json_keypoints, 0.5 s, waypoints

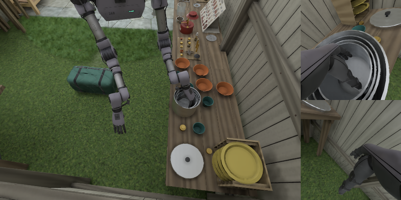R 606 -117 869, 1 -1 -100, 100 0 1, 96, tips 15 -12 123, 26 105 124, 5 106 125, -16 106 122, -40 102 103. L 517 356 892, 5 -25 -97, -70 -70 15, 87, tips 15 3 126, 25 -99 126, 5 -99 126, -16 -100 122, -39 -98 105. Base. Camera 1019 32 1867, -50 7 -86, 16 99 -2
{"right": {"points": [605.4, -116.5, 988.8, 548.0, -116.9, 868.5, 664.0, -117.4, 869.2], "thumb": [15.0, -12.1, 123.1], "index": [25.9, 105.4, 124.4], "middle": [5.0, 106.3, 125.3], "ring": [-16.1, 106.2, 121.7], "little": [-39.7, 102.0, 103.2]}, "left": {"points": [511.1, 386.3, 1008.0, 479.2, 318.8, 900.0, 554.1, 392.9, 884.1], "thumb": [15.1, 2.6, 125.7], "index": [25.2, -98.6, 126.2], "middle": [5.0, -99.3, 125.6], "ring": [-15.6, -100.4, 121.7], "little": [-38.8, -98.0, 105.4]}, "base": [0.0, 0.0, 0.000]}

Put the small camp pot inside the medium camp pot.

{"right": {"thumb": [15.0, -12.0, 123.1]}, "left": {"points": [511.2, 386.0, 1048.7, 477.3, 316.6, 941.1, 556.0, 394.4, 924.4], "thumb": [15.2, 6.3, 125.1], "index": [25.5, -100.4, 125.7], "middle": [5.0, -100.0, 125.5], "ring": [-16.0, -100.7, 121.6], "little": [-38.5, -98.1, 105.6]}, "base": [0.1, 0.0, 0.000]}
